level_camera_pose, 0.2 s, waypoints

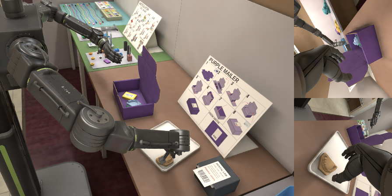R 125 735 656, 30 93 21, -56 0 83, 61, tips 13 2 105, 18 76 105, 3 76 106, -11 77 102, -23 78 91. L -111 637 1215, 93 35 -13, 14 0 99, 44, tips 13 -11 105, 18 -67 105, 3 -68 106, -11 -69 102, -23 -69 92. Base. Camera 807, 4 59 80, 100 -6 0
R531684414530593521444500583061t500500500i500500500m500500500r500500500l500500500 L472659554593535487514500599044t500500500i500500500m500500500r500500500l500500500 B500500500

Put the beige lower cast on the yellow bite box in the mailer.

R531691414530593520443500582061t500499500i500501500l500501500
